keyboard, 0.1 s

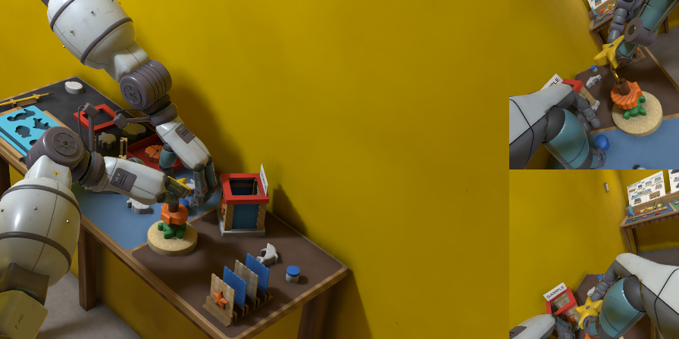R -64 1004 1331, 47 60 65, 81 0 -59, 15, tips 22 32 153, 23 81 155, 9 55 82. L -42 1115 1461, 0 100 0, -90 0 43, 38, tips 21 -29 153, 34 -87 155, 9 -87 155. Base. Camera 1166, 6 58 81, 100 -10 0

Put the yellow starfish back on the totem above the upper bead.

R> a1 f3 w4 x15 L> f6 x1
